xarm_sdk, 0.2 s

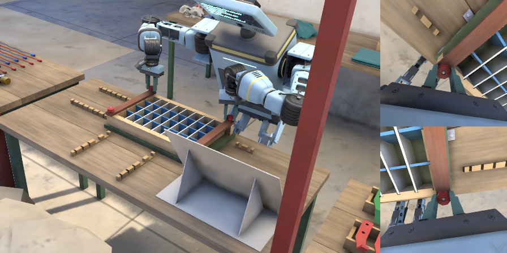R 311 -384 82, 0 0 -100, 9 -100 0, 29. L 313 60 82, -1 0 -100, 52 -85 0, 29. Base. Camera 1723 786 960, -72 -47 -51, -58 82 5
right.set_servo_cartesian([311.0, -383.5, 82.3, -179.7, -0.2, 5.2])
right.set_gripper_position(221)
left.set_servo_cartesian([312.9, 60.5, 82.2, -179.7, 0.2, 31.3])
left.set_gripper_position(222)
base.move(0.0, 0.0, 0.0)

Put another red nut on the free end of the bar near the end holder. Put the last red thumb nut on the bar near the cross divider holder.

right.set_servo_cartesian([312.5, -383.8, 81.3, -180.1, 0.2, -20.8])
right.set_gripper_position(0)
left.set_servo_cartesian([313.2, 60.5, 82.3, -180.0, 1.2, 4.8])
left.set_gripper_position(0)
base.move(0.1, 0.0, 0.0)
